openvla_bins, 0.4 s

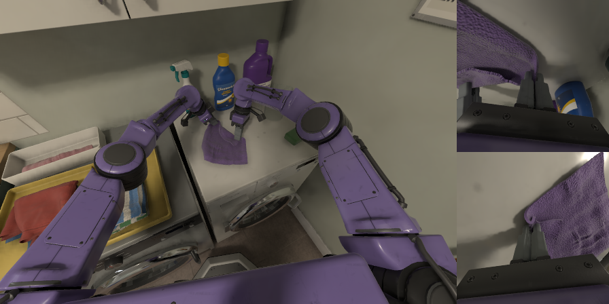R 44 -70 745, -10 76 65, -41 56 -72, 5. L -68 -146 782, 39 25 89, -42 -81 41, 6. Base. Head -8 52. Camera 565, 0 -61 -79

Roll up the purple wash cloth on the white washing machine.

133 118 104 142 118 106 0 124 125 98 122 126 129 20 128 128 128 128 128
